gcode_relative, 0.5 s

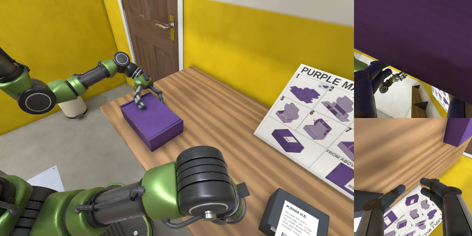R 456 -368 948, 61 36 -71, 16 82 55, 30, tips 0 -24 145, 12 23 146, -12 23 146. L 503 64 895, -21 -86 -46, 94 -4 -35, 88, tips 0 53 145, 12 -52 146, -12 -52 146. Base. Camera 247 -448 1371, 42 56 -71, 78 -63 -3

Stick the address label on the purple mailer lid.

T1 G91 G1 X-32.4 Y-133.3 Z-22.3 A27.8 B-3.3 C-24.4 S30.0
T2 G91 G1 X0.0 Y0.0 Z0.0 A0.0 B0.0 C0.0 S87.9
